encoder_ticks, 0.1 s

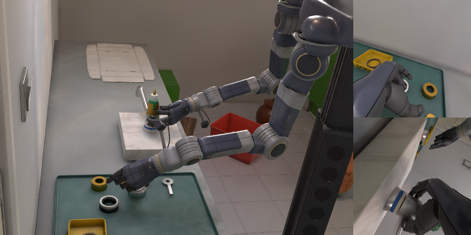R joints 76 16 -114 88 -28 -9 -39, 531 -37 104, 95 -15 -28, 13 99 -6, 53, tips 15 12 124, 24 81 125, 6 79 126, -10 43 56, -22 42 50. L joints -14 13 48 82 24 -42 19, 574 338 87, 56 -45 -69, -63 -78 0, 42, tips 15 -7 124, 15 -86 126, 6 -44 74, -9 -40 66, -21 -39 60. Torso joints 694. Base. Camera 375 1434 884, 4 -89 -46, -99 -11 11
2916,2225,754,3050,1730,1941,1601,53,15,12,124,24,81,125,6,79,126,-10,43,56,-22,42,50,1889,2192,2590,2979,2316,1572,2270,42,15,-7,124,15,-86,126,6,-44,74,-9,-40,66,-21,-39,60,694,0,0,2048

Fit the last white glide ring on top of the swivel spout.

2918,2225,751,3050,1728,1940,1600,63,14,5,123,24,89,125,6,86,126,-10,42,57,-22,41,52,1887,2207,2614,2942,2245,1635,2340,43,15,-8,124,15,-86,126,6,-44,75,-9,-40,66,-21,-39,60,694,0,0,2048
